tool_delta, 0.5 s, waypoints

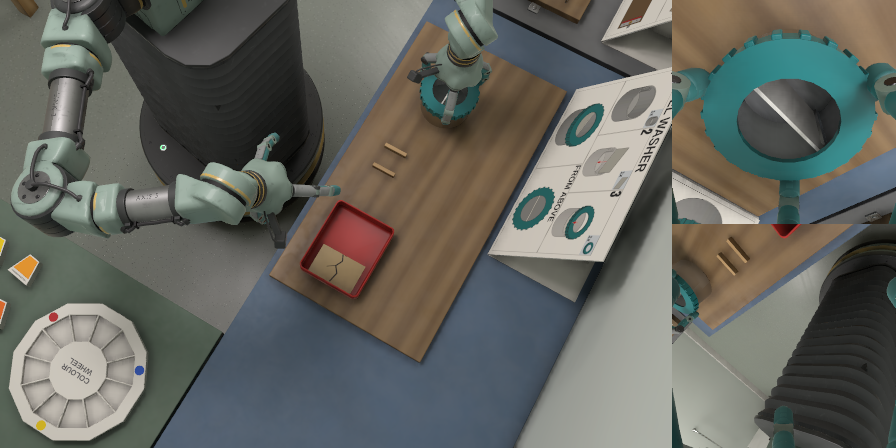R -85 1171 415, 34 86 38, -93 25 26, 142, tips 0 -82 147, 71 41 147, -71 41 147. L 226 1311 659, 0 100 0, -75 0 67, 112, tips 0 66 147, 52 -31 147, -59 -28 146. Base. Camera 1397, 0 96 28, 100 0 0

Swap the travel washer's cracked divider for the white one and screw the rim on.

R500500500t500500500i500500500m500499500 L500500439500499483526t500511500i514492500m492491500 B500500500
